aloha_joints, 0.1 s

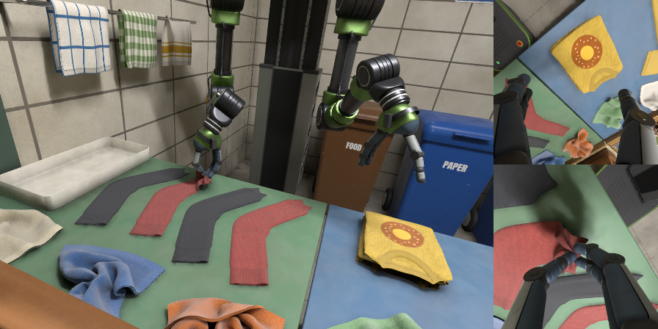R joints -30 -14 118 -36 -86 -118, 388 -119 848, 0 0 -100, -81 59 0, 0, tips 0 -7 145, 12 6 147, -12 4 146. L joints 19 -8 138 -23 -85 -157, 405 392 1005, 11 13 -99, 64 75 17, 126, tips 0 75 145, 12 -74 147, -12 -74 147. Torso joints 656. Base. Camera 1111 264 1273, -86 -29 -43, -36 93 8
[0.333, -0.143, 2.415, -0.402, -1.485, -2.743, 1.00, 0.000, 0.075, 0.145, 0.012, -0.074, 0.147, -0.012, -0.074, 0.147, -0.517, -0.241, 2.059, -0.625, -1.501, -2.056, 0.00, 0.000, -0.007, 0.145, 0.012, 0.006, 0.147, -0.012, 0.004, 0.146, 0.656, 0.000, 0.000, 0.000]

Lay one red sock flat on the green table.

[0.338, -0.122, 2.410, -0.395, -1.497, -2.755, 1.00, 0.000, 0.075, 0.145, 0.012, -0.074, 0.147, -0.012, -0.074, 0.147, -0.463, -0.198, 2.120, -0.605, -1.557, -2.159, 0.00, 0.000, 0.026, 0.123, 0.012, -0.021, 0.131, -0.012, -0.021, 0.131, 0.656, 0.000, 0.000, 0.000]
